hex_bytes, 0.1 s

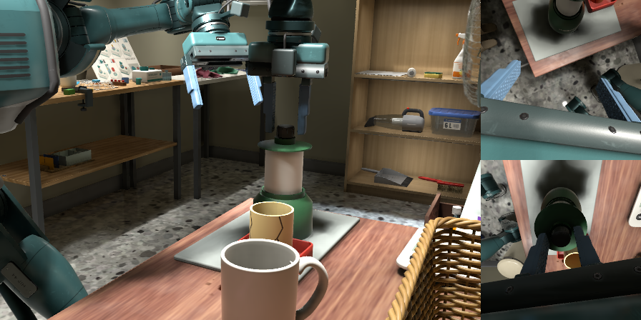R 71 140 785, 0 100 0, 96 0 -27, 37. L -20 123 939, 24 87 -43, -88 0 -48, 109. Camera 318, 0 24 97, 100 -2 0

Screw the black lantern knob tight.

8027FF7FB8027FE526A9780080080080080080001F
